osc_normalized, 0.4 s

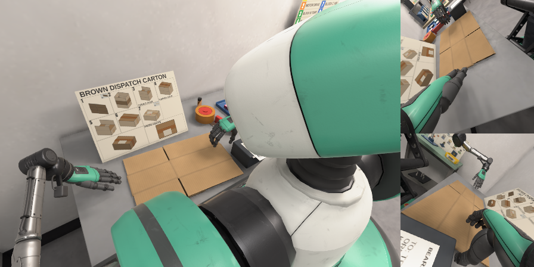R 450 -266 56, 2 20 -98, 13 97 20, 75, tips 15 2 124, 21 92 125, 4 92 125, -12 92 122, -28 93 108. L 485 288 49, -2 20 -98, -13 97 20, 30, tips 55 -104 74, 27 -143 97, 4 -154 102, -17 -145 98, -40 -121 88. Base. Camera -12 229 692, 59 -46 -66, -57 -82 7

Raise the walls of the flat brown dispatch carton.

[0.019, -0.018, -0.166, 0.001, -0.002, 0.015, -0.58, 0.000, 0.000, 0.000, 0.000, 0.000, 0.000, 0.000, 0.000, 0.000, 0.000, 0.000, 0.000, 0.000, 0.000, 0.000, 0.008, -0.017, -0.177, 0.000, 0.000, 0.000, 0.39, 0.000, 0.000, 0.000, 0.000, 0.000, 0.000, 0.000, 0.000, 0.000, 0.000, 0.000, 0.000, 0.000, 0.000, 0.000, 0.000, 0.000, 0.000]
